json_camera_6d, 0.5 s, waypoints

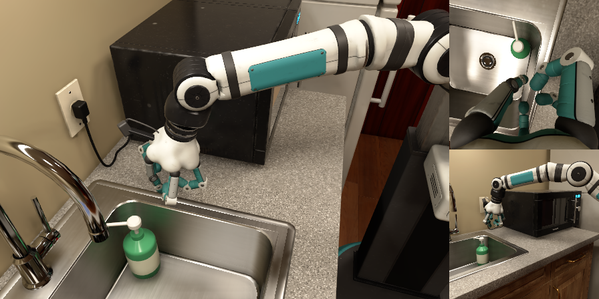R -128 78 709, -32 73 60, 82 -10 57, 20, tips 0 0 146, 26 -9 108, 16 22 109, -16 22 108, -26 -9 108. Camera 781, 0 -77 -64
{"arm": {"position": [-0.128, 0.078, 0.709], "rotation": [-0.478, -0.672, 0.565, 0.817, -0.105, 0.567], "gripper": 0.020, "thumb": [0.000, 0.000, 0.146], "index": [0.026, -0.009, 0.108], "middle": [0.016, 0.022, 0.109], "ring": [-0.016, 0.022, 0.108], "little": [-0.026, -0.009, 0.108]}}

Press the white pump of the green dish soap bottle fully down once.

{"arm": {"position": [-0.160, 0.090, 0.720], "rotation": [-0.473, -0.680, 0.560, 0.811, -0.087, 0.579], "gripper": 0.020, "thumb": [0.000, 0.001, 0.147], "index": [0.026, -0.008, 0.108], "middle": [0.016, 0.021, 0.109], "ring": [-0.016, 0.022, 0.108], "little": [-0.026, -0.008, 0.109]}}
